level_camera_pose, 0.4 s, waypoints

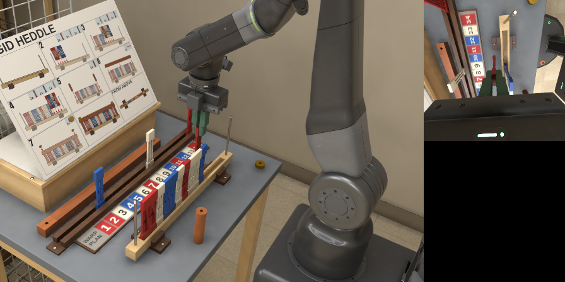R 29 642 952, 0 100 1, 86 0 -51, 7. Base. Camera 801, 5 58 81, 100 -9 0
R507660488500600501586500449007 B500500500

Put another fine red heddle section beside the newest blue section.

R514662482500600499586500449000
